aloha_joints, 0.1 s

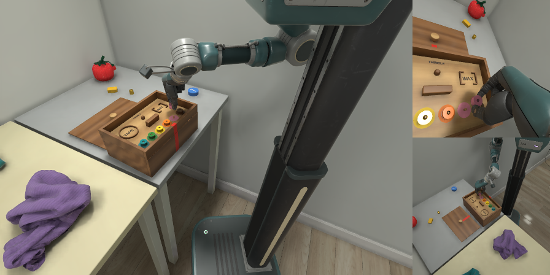R joints -36 12 -8 129 -32 -87 82, 245 -256 136, 0 -1 -100, 37 -93 1, 8, tips 15 30 124, 15 61 125, 6 46 63, -10 43 56, -22 41 51. Torso joints 902. Base. Camera 190 375 550, -8 -74 -67, -100 8 3
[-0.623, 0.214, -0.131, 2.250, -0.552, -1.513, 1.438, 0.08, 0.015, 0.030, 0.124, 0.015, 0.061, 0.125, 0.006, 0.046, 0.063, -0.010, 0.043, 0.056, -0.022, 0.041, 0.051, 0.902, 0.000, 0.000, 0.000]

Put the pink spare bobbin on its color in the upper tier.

[-0.610, 0.209, -0.184, 2.191, -0.579, -1.506, 1.508, 0.00, 0.016, 0.041, 0.122, 0.017, 0.050, 0.121, 0.006, 0.046, 0.062, -0.011, 0.043, 0.056, -0.021, 0.041, 0.052, 0.903, 0.000, 0.000, 0.000]
